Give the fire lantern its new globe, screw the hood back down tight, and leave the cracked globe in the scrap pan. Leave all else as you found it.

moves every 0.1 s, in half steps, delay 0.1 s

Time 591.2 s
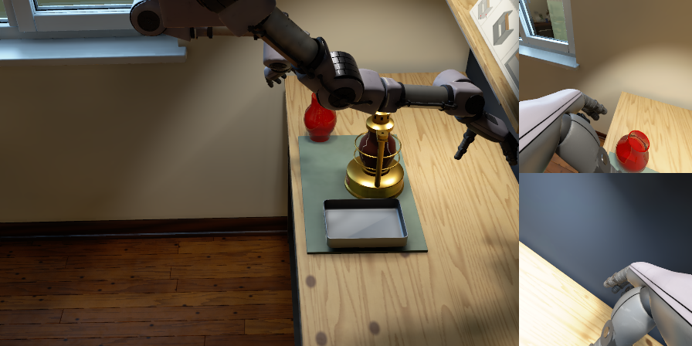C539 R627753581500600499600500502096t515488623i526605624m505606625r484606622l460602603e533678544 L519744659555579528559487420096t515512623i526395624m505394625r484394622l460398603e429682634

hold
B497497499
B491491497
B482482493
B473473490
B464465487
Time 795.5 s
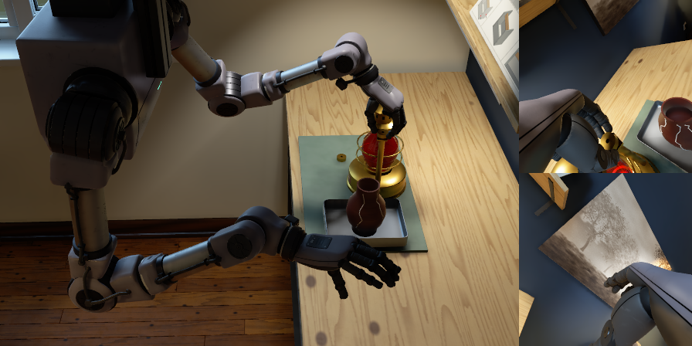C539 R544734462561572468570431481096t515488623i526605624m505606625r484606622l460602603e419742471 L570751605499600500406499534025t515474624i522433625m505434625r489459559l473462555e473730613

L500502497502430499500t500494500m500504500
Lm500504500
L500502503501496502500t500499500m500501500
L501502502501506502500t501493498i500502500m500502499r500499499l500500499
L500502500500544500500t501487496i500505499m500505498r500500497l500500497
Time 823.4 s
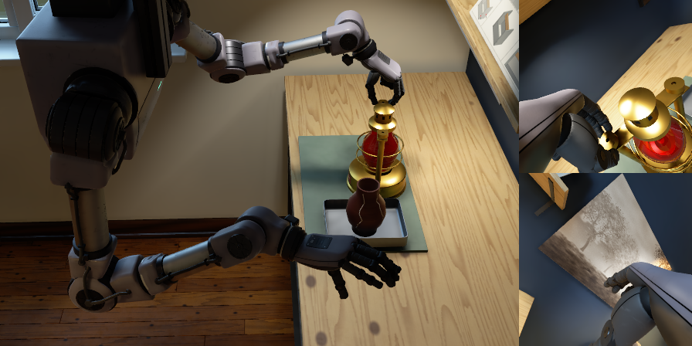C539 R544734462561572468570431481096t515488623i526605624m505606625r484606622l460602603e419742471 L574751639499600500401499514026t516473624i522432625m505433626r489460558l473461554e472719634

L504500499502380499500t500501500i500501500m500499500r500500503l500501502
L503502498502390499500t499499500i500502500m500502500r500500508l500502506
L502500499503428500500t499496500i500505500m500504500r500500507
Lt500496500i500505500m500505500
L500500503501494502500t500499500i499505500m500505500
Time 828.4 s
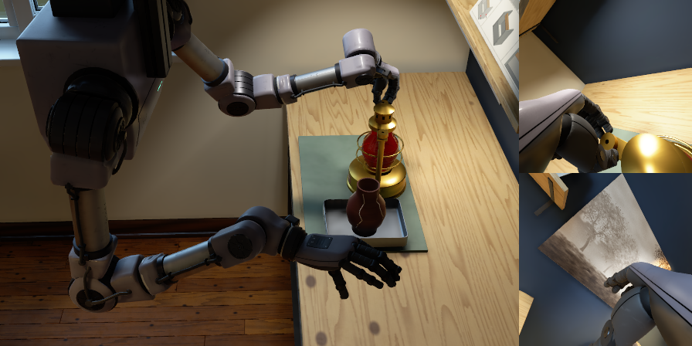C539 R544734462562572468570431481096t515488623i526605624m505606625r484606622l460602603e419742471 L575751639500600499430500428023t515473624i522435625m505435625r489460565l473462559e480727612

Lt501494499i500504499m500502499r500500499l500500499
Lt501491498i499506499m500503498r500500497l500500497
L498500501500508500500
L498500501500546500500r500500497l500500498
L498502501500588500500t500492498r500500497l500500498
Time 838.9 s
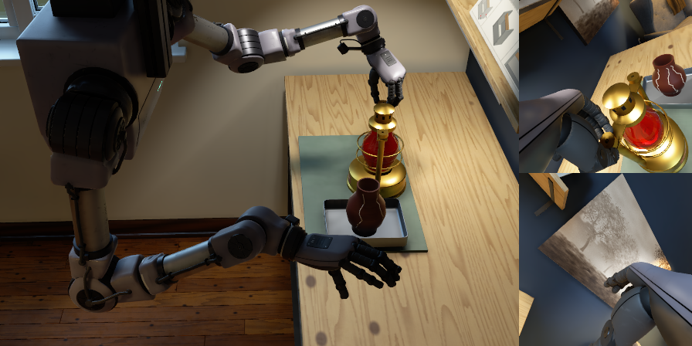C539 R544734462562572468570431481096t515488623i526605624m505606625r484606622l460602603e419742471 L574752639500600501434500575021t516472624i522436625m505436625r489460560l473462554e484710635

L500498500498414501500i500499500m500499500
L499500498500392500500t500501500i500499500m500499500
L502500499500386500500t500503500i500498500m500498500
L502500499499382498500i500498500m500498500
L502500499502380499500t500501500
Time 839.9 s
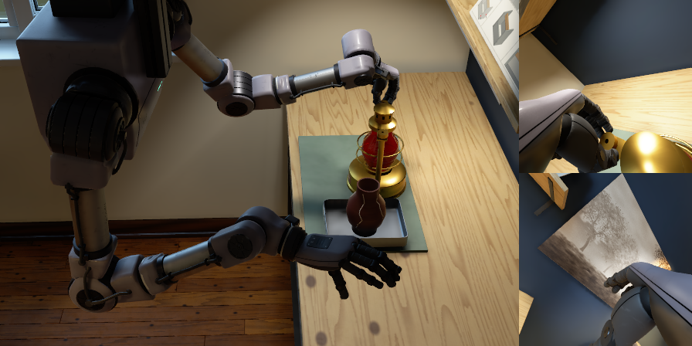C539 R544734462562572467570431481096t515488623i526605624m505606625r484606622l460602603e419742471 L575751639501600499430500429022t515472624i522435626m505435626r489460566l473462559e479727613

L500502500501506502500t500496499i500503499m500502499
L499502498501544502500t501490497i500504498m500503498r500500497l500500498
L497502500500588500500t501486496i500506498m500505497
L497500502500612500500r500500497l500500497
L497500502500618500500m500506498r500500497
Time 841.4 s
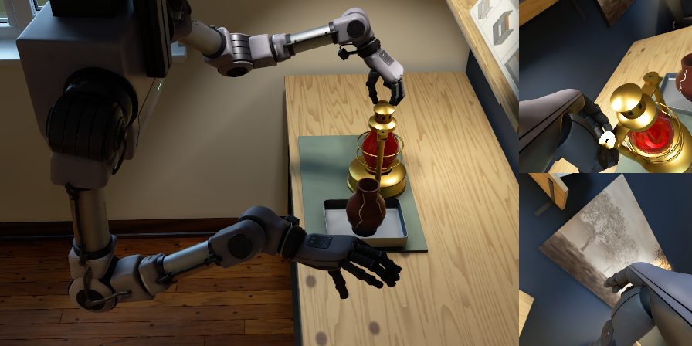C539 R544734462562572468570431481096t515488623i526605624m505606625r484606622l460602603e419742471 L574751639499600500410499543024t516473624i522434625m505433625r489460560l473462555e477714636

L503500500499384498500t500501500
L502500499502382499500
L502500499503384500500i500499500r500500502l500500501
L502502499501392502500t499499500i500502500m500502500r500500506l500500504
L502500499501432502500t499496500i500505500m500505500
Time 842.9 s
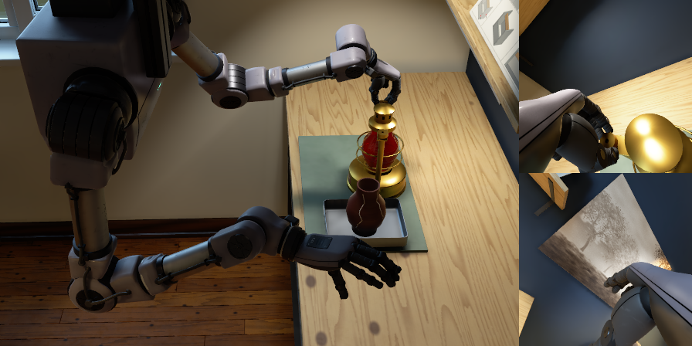C539 R544734462562572468570431481096t515488623i526605624m505606625r484606622l460602603e419742471 L575752639500600500407500463020t516471624i522436625m505436625r489460561l473462555e475726620

L497500500500618500500r500499497l500499498
L497500502497614500500
L497500502497614500500t500488496r500499498l500499498
L497500502497608500500t500491497i500505499m500505498
L498500501497570500500t500497499i500502499m500502499r500500501l500501500
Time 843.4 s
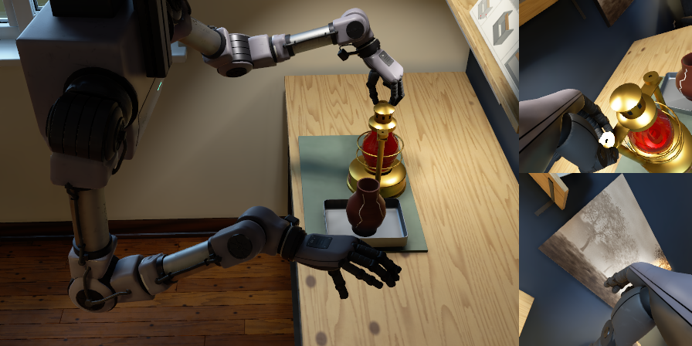C539 R544734462562572468570431481096t515488623i526605624m505606625r484606622l460602603e419742471 L574752639500600501420499560019t516471624i522436625m505436626r488459557l473461552e477714636

L499500498497518500500t500501500i500500499m500500499l500501501
L499500498500460500500i500499500m500499500l500500501
L500498500501414502500t500501500m500499500
L500500500500390500500i500499500m500499500
L502500499499384498500t500503500i500498500m500498500
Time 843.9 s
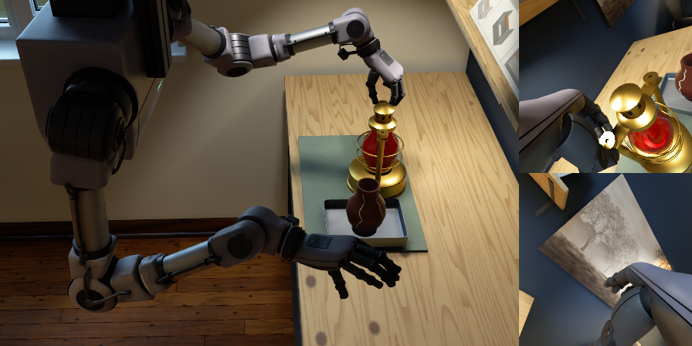C539 R544734462562572468570431481096t515488623i526605624m505606625r484606622l460602603e419742471 L574751639499600500410499543024t516472624i522434625m505433626r488459558l473461553e477714636

L502500499499384498500i500498500
L502498499500382500500i500498500
L502500499502380499500m500499500r500501503l500501503
L503502500503388500500t499499500i500502500m500503499r500501508l500501506
L503502498503428500500t499496500i500505500m500506499
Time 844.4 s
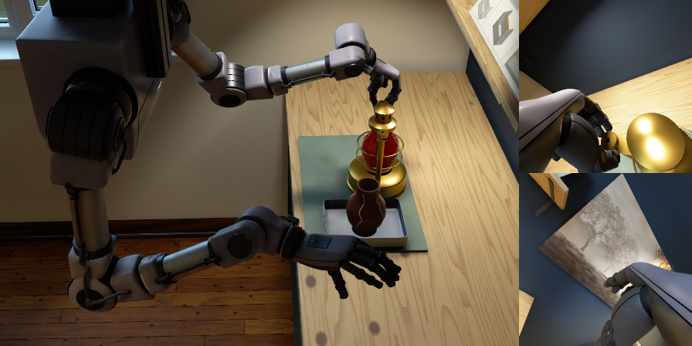C539 R544734462561572468570431481096t515488623i526605624m505606625r484606622l460602603e419742471 L575752639501600499417500444029t516475624i522431625m505431626r489459560l473462555e474726621

Lr500500504
Lt500496500i500505500m500502500
L498500501501506502500t500498500i500501500
L498500501501544502500t500493498i500503499m500503499r500500498l500500499
L498500501500588500500t501489497i500505498m500505498r500500497l500500497
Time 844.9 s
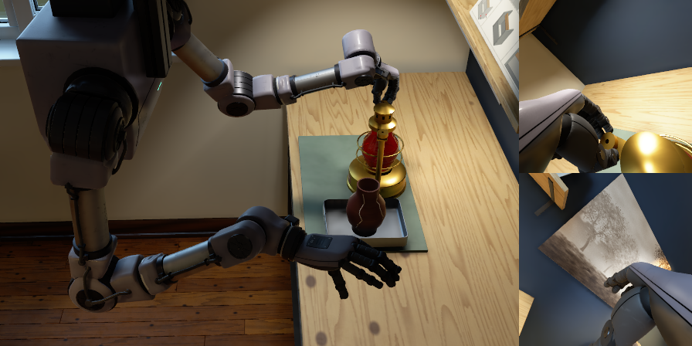C539 R544734462562572468570431481096t515488623i526605624m505606625r484606622l460602603e419742471 L575752639500600500427500432022t515473624i522436626m505435625r489460566l473462559e479727612

L497500502500612500500t501488497i500506498m500506498r500500497
L497500502500616500500t500488497i499506498m500507498r500500497l500500498
L498500501500620500500r500500497l500500498
L497500502497618500500r500500497l500500498
L497500502497616500500r500500497l500500498
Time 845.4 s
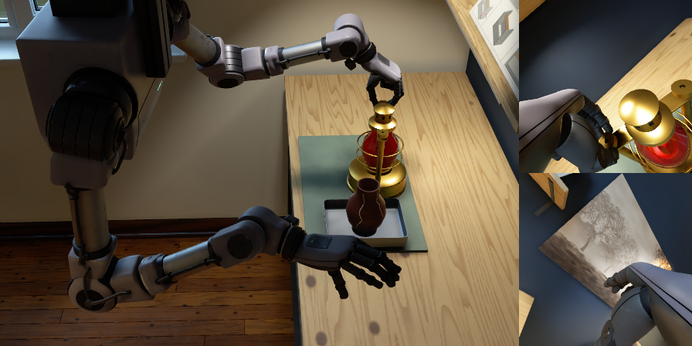C539 R544734462562572468570431481096t515488623i526605624m505606625r484606622l460602603e419742471 L575752639499600501403499524020t516471624i522436625m505436625r489460561l473462555e473719633

L498498504497608500500t500491498i500505499m500505498
L498498501497572500500t500497499i500502499m500502499r500500501l500500501
L500498500497522500500t500501500i500501500m500500499r500500502
L500500500500458500500i500499500m500499500
L500498500500412500500t500501500
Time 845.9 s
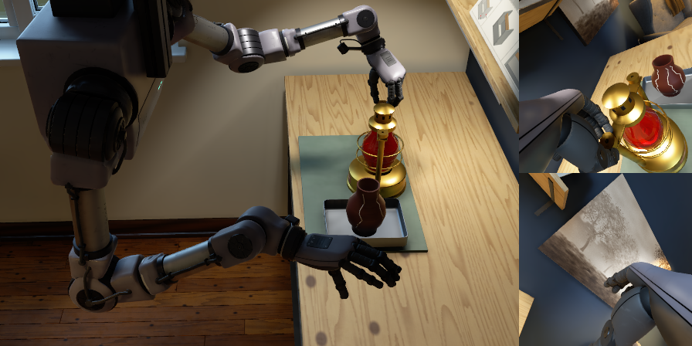C539 R544734462562572468570431481096t515488623i526605624m505606625r484606622l460602603e419742471 L574752639500600500431500572022t516473624i522435625m505435625r489460560l473462555e484710635

L499498498500392500500i500499500m500499500
L500500500500386500500t500502500i500498500m500499500
L503500500500384500500m500499499
L502500499500380497500
L502500499502384499500m500498500r500500501l500500501
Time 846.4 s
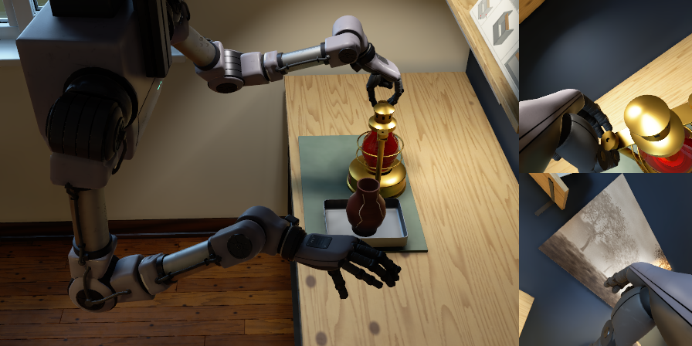C539 R544734462561572468570431481096t515488623i526605624m505606625r484606622l460602603e419742471 L575751639499600499402499482026t516474624i522432625m505433625r489460560l473462555e472722630

L502502499503392500500t499499500i500502500m500501500r500500506l500500504
L503500498501430502500t499496500i500505500m500504500
L502500499501474502500
Lt500496500i500505500m500504500l500500501
L498502501501506502500t500498500i500502500m500501500
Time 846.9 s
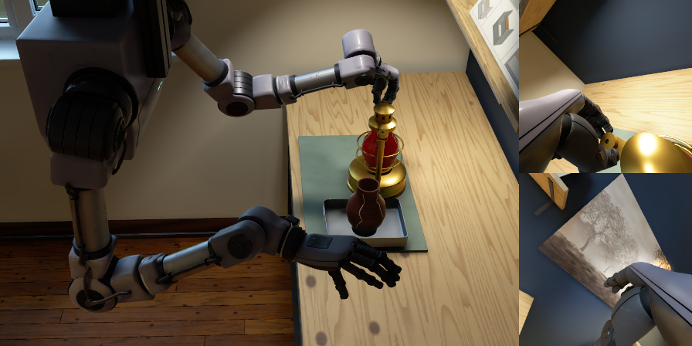C539 R544734462562572468570431481096t515488623i526605624m505606625r484606622l460602603e419742471 L575751639501600499430500429022t515473624i522436626m505435625r489460566l473462559e479727613

L499502498501544502500t500493498i500503499m500502499r500500498l500500499
L497502500501588502500t500488497i500506498m500504498r500500497l500500497
L497500502500610500500t500487497m500505498r500500497
L497500502499616498500t500487497i499508498m500506498r500500497l500500498
L497500502499618498500r500500497l500500498
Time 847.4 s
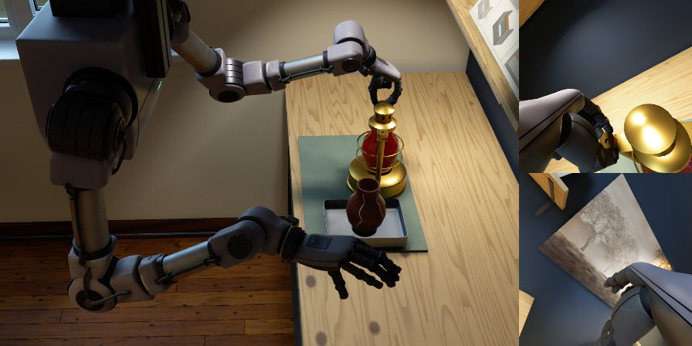C539 R544734462562572468570431481096t515488623i526605624m505606625r484606622l460602603e419742471 L575752639499600500402499481020t516471624i522436626m505436625r489460563l473462557e473725624

L497500502499620498500r500500497l500500498
L498500504499618498500r500500497l500500498
L500500503497608500500t500491498i500506499m500504499
L500498503497570500500t500497499i500502499m500502499r500500501l500500501
L500498500499518498500t500501500i500500499m500499500r500500502
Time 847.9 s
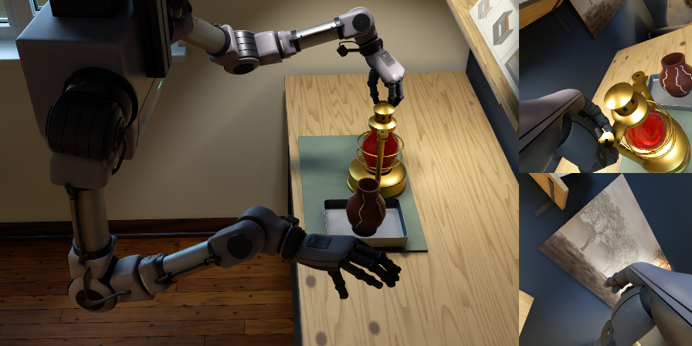C539 R544734462562572468570431481096t515488623i526605624m505606625r484606622l460602603e419742471 L574752639500600500431500572020t516471624i522436626m505435625r489460559l473462554e481711636

L500500500500458500500i500499500
L500500500501414502500m500499500
L499500498498392501500t500501500i500499500m500499500
L500500497499384498500t500503500i500498500m500497500
L503500500500382497500i500497500
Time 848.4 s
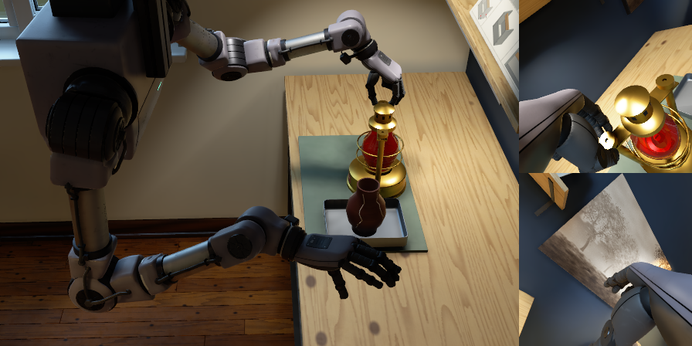C539 R544734462562572468570431481096t515488623i526605624m505606625r484606622l460602603e419742471 L574752639499600500403499525025t516473624i522433626m505432625r489459561l473462555e474716636

L503500500502382499500
L502502499500382500500m500501500r500500502l500500502
L502502499501388502500t500498500i500505499r500500505l500500504
L503500498503428500500t500495500i499508499m500505500
Lm500505500r500500503
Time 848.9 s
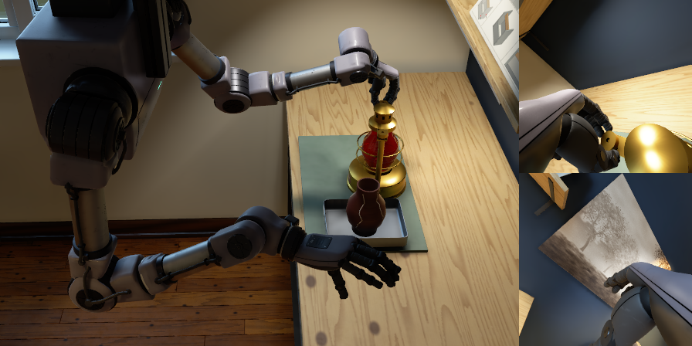C539 R544734462561572467570431481096t515488623i526605624m505606625r484606622l460602603e419742471 L575752639501600499427500432026t516474624i522434626m505432625r489460564l473462558e477727616

Lt499498500i500501500m500505500
Li500501500m500502500
Lt500494498i500504499m500501499r500500499
Lt501489497i499506498m500503498r500500497l500500497
hold
L498500501m500504499r500500497
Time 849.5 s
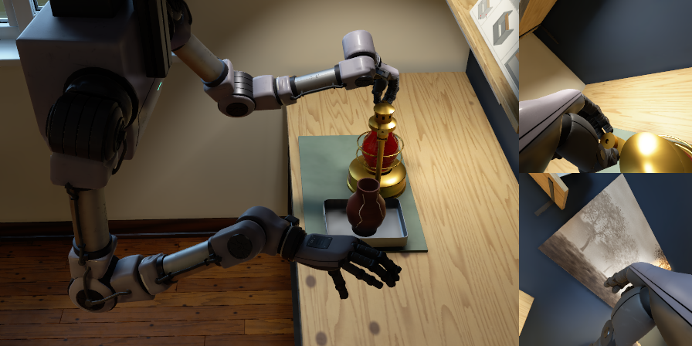C539 R544734462562572468570431481096t515488623i526605624m505606625r484606622l460602603e419742471 L575752639501600500430500429021t515472624i522436625m505436625r489460565l473462558e479727612

L498500501498526501500t500489497i499507498m500505498r500500497l500500498
L498500501498570501500t500488497r500500497l500500498
L497500502500602500500t501487497i499508498m500506498r500500497l500500498
L496500501502614499500t501485496i499508498r500499497l500499498
L496500501500616500500t501484496i499509498m500506498l500499498
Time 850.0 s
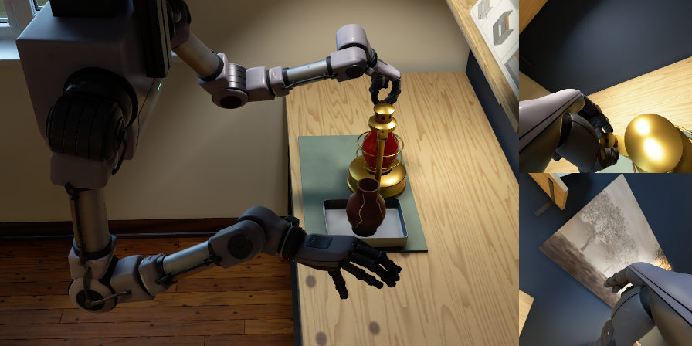C539 R544734462562572468570431481096t515488623i526605624m505606625r484606622l460602603e419742471 L575752639499600500407499463020t516471624i522437625m505436625r489460560l473462555e474725622

L497500502497618500500t500485496r500499498l500499498
L497500502497618500500i499510497m500507497r500499498l500499498
L497500502499618498500
L498500501499592498500t500493498i500505499m500504499
L498500501497546500500t501500500i500499500m500500501r500501501l500501501
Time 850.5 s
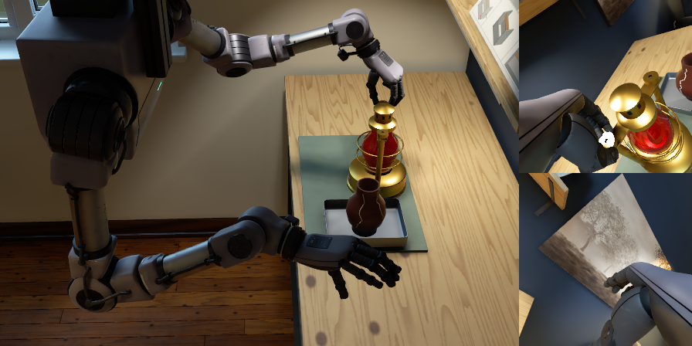C539 R544734462562572468570431481096t515488623i526605624m505606625r484606622l460602603e419742471 L574752639500600501420499560019t515470624i522437626m505436625r488458556l472461551e479713636

L498500501498488501500t501500500m500499500
L500500500500434503500t500501500i500499500
L500500500500398500500m500499499
L502500499500384500500t500501500i500499500
L502498499499384498500t500503500i500497500m500498500
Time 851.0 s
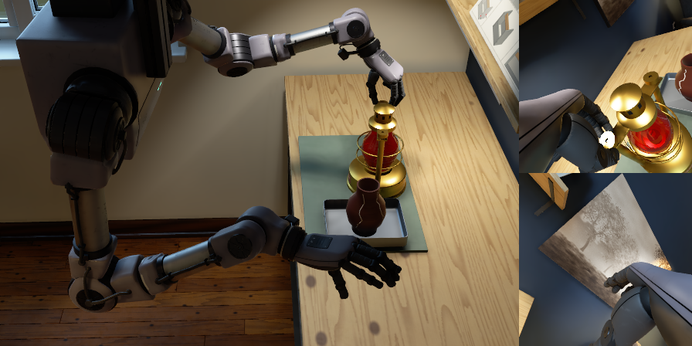C539 R544734462562572468570431481096t515488623i526605624m505606625r484606622l460602603e419742471 L574752639499600500410499543024t516472624i522434626m505433625r488459557l473461552e476715636

L503498500502382499500i500498499m500497500
L502500499502384499500m500499500r500500502l500500501
L503502498502384499500r500501505l500501504
L502500499503410500500t499496500i500505500m500504500r500501508l500501507
L502500499503452500500t499495500i500504500m500505500
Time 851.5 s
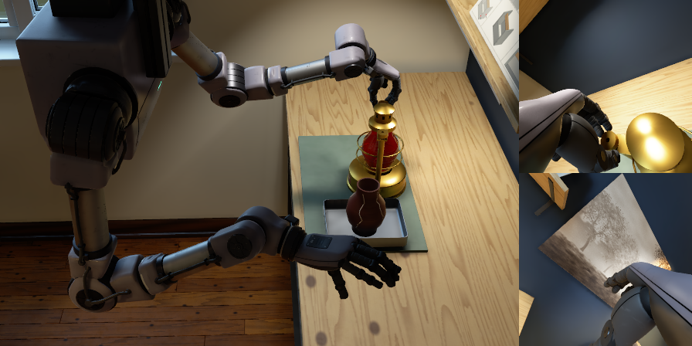C539 R544734462561572468570431481096t515488623i526605624m505606625r484606622l460602603e419742471 L575752639500600499417500445029t516475624i522431625m505431625r488459560l473462554e476727618

Lt499495500i500505500m500505500
L500500500501498502500t500500499i500505500m500505500
L500500500501524502500t500497499i500501500m500501500
L500502500501568502500t501490498i500503499m500503499r500500499l500500499
L496502501500604500500t501484496i500505498m500505497r500500497l500500497
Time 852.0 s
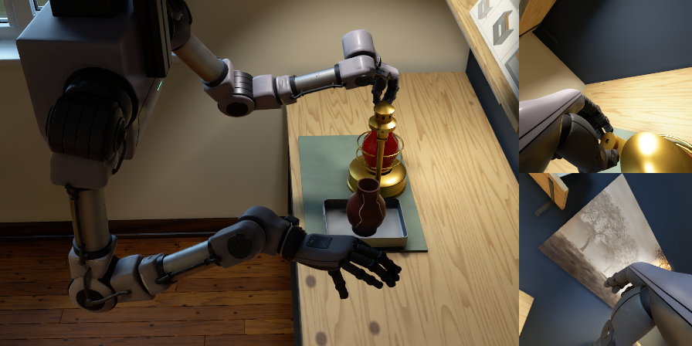C539 R544734462562572468570431481096t515488623i526605624m505606625r484606622l460602603e419742471 L575752639500600500427500432022t515473624i522436626m505436626r489460566l473462560e479727613

L497500500500614500500t501483495i499507498m500506497
L497500500500618500500i499509497m500507497r500500497l500500498
L498500501497618500500r500500497l500500498
L498498501497616500500l500500498
L498498501497618500500r500500497l500500498
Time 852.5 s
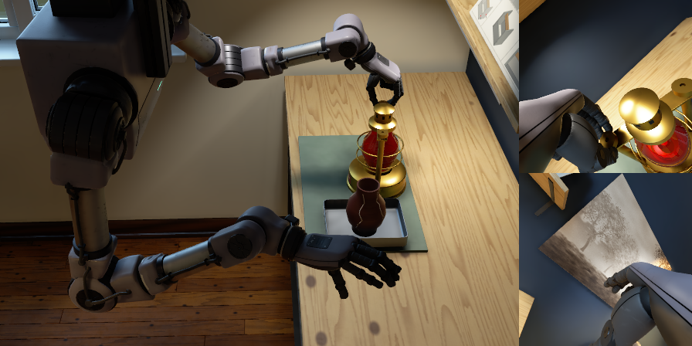C539 R544734462562572468570431481096t515488623i526605624m505606625r484606622l460602603e419742471 L574752639499600501403499523019t515470624i522435625m505436625r489460561l473462556e473718634

L499498498497592500500t500493498i500505499m500504499r500500499
L499498498497548500500t500501500i500501500m500501500r500500501l500500501
L499498498498488501500i500499500m500499500r500500502
L499498498498434501500
L499498498500398500500t500500499i500499500m500499500
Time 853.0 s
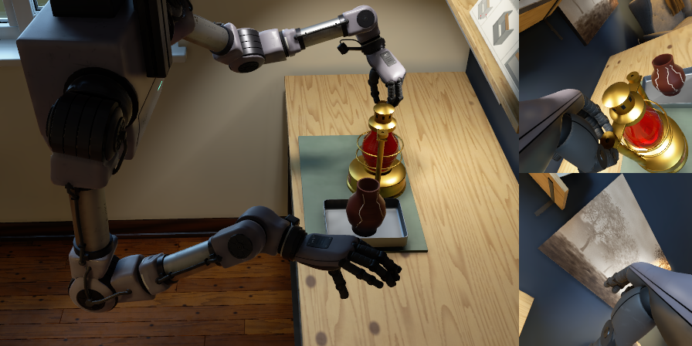C539 R544734462562572468570431481096t515488623i526605624m505606625r484606622l460602603e419742471 L574752639500600500430500572022t515472624i522434625m505435625r489460561l473462555e483710635

L500500497500386500500t500501500i500499500m500499500
L503500498499380498500t500502500i500498500m500499499
L502498499500380497500i500498500m500499499
L502498499502380499500i500499500r500500501l500500501
L502500499502380499500t500501500r500500502l500500502
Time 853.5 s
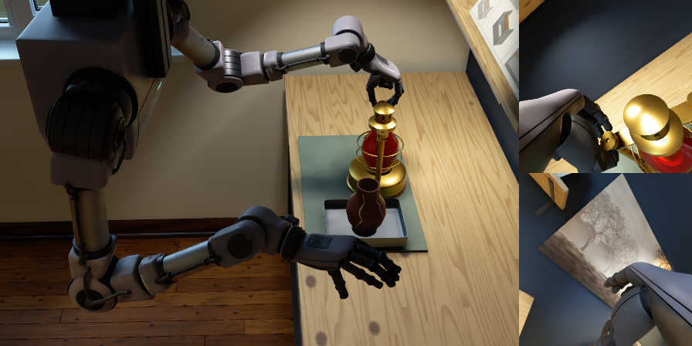C539 R544734462561572468570431481096t515488623i526605624m505606625r484606622l460602603e419742471 L574752639499600499401499484026t515473624i522431625m505433625r489460561l473462556e472723628

L504500499502406499500t500498501i500504500m500503501r500500505l500500504
L502500499503452500500t500497501i499505500m500504501
Lt500496500i499506500m500505500
L500498500503496500500t500499500i500503500
L500500500502522499500t501493498i500503499m500502499r500500499l500500499
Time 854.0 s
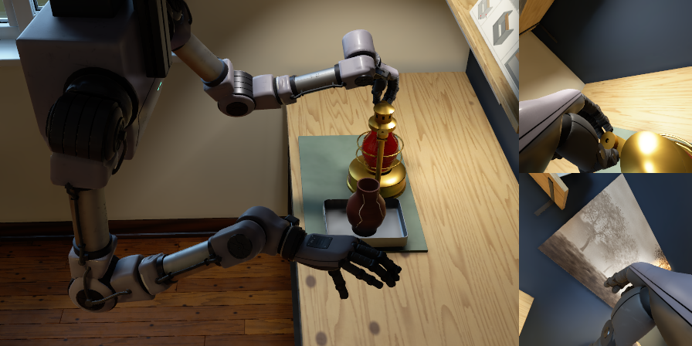C539 R544734462562572468570431481096t515488623i526605624m505606625r484606622l460602603e419742471 L575752639500600499430499429022t515473625i522435626m505435626r489460566l473462560e479727612

L500500500500568500500t501486496i500506498m500505498r500500497l500500497
L498500501500604500500t502483495i499508497m500507497
L498498501500614500500t501485495r500500497l500500497
L497498500499620498500t500484495i499510497r500500497
L499498498497618500500t499485496r500500497l500500498
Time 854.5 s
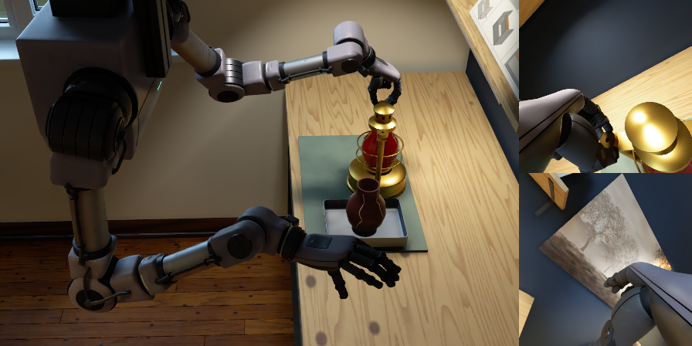C539 R544734462562572468570431481096t515488623i526605624m505606625r484606622l460602603e419742471 L575752639499600501402499482019t517470624i522434625m505437625r489460563l473462556e473724627

L499496498496594498500t498486496r500500497l500500498
L500496497496550498500
Lt496486496i499512497r500499497l500499498
L498498497
hold
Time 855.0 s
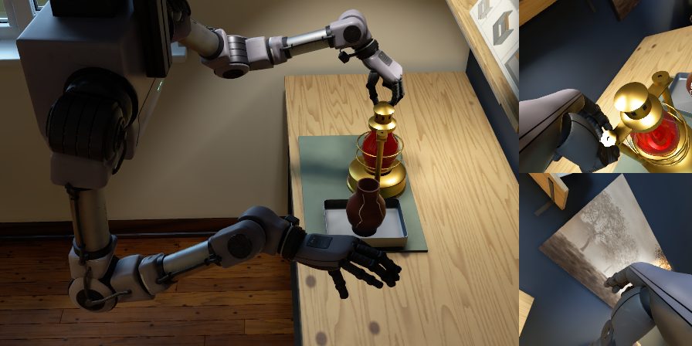C539 R544734462562572468570431481096t515488623i526605624m505606625r484606622l460602603e419742471 L575752639500600500410500543019t518469624i522433626m505437625r488459558l473462553e475715636

Lt498493498i500506498m500503499
L499498498500498500500t500501500i500501500m500501500r500501501l500501501
L499500498500474500500i500499500m500499500
L499500496498432501500t500501500r500500501
L501500494498400501500m500499500
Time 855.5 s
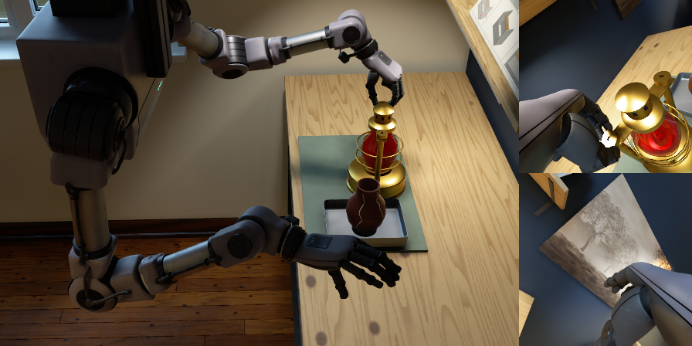C539 R544734462562572468570431481096t515488623i526605624m505606625r484606622l460602603e419742471 L575752640500600500407500537022t518471624i522432626m505437625r488460558l473462553e474716636

L504500495500384500500t500501500i500499500m500499500
L504500495502406499500t497500500i499506499m500501500r500501508l500500506
L504498495502450499500i499508499
Li500505500
Lt500493498i500501499m500504498r500500501l500500501
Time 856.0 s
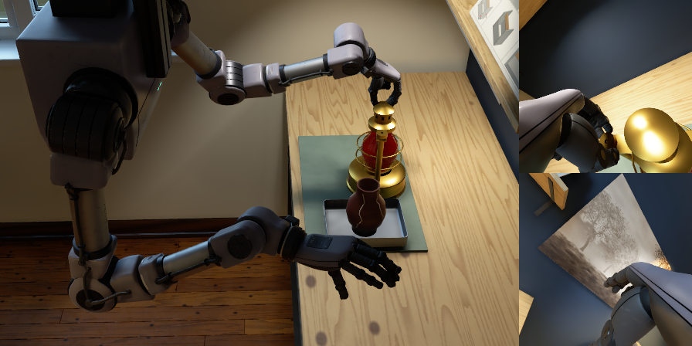C539 R544734462562572467570431481096t515488623i526605624m505606625r484606622l460602603e419742471 L575752638500600499407500464022t515473624i522436625m505435626r489460565l473463558e474726622

L498500501500522500500t501487496i500503498m500506497r500500497l500500498
L498500501500566500500t501483496i500506498m500508497
L500498503500602500500t501485496r500500497l500500497
L500498503500616500500t499486496i499507498r500500497
L500496500499596498500t495487496l500500498
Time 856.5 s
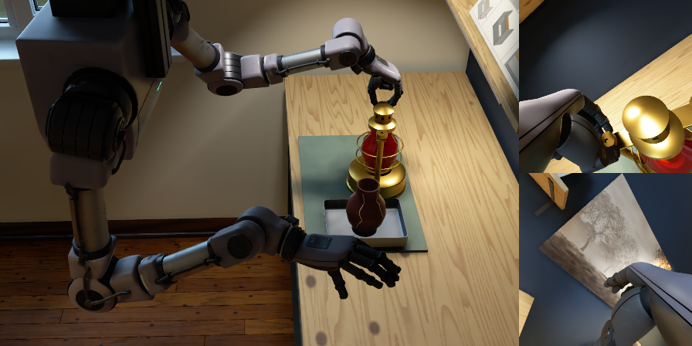C539 R544734462562572468570431481096t515488623i526605624m505606625r484606622l460602603e419742471 L575752638499600500400499501018t520470624i522435625m505437625r489460563l473462557e472721630

L500496500498550497500t492487496r500500497l500500498
hold
Li500501500m500509496r500499497l500499498
Lt497488496m500510496l500499498
Lt499494498m500505498r500500499l500500499
